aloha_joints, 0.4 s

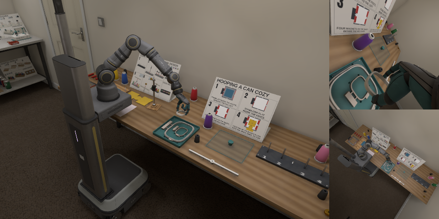R joints 29 40 -33 100 -28 23 55, 259 -454 921, -27 0 -96, 4 -100 -1, 32, tips 10 8 104, 13 67 105, 5 38 53. Torso joints 590. Base. Camera -736 -1081 1706, 66 51 -55, 62 -79 2
[0.513, 0.700, -0.581, 1.754, -0.487, 0.410, 0.953, 0.40, 0.010, 0.008, 0.104, 0.013, 0.067, 0.105, 0.005, 0.038, 0.053, 0.590, 0.000, 0.000, 0.000]

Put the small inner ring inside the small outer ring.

[0.558, 0.968, -0.611, 1.676, -0.457, 0.242, 1.054, 0.21, 0.012, 0.023, 0.103, 0.013, 0.053, 0.103, 0.005, 0.038, 0.053, 0.590, 0.000, 0.000, 0.000]
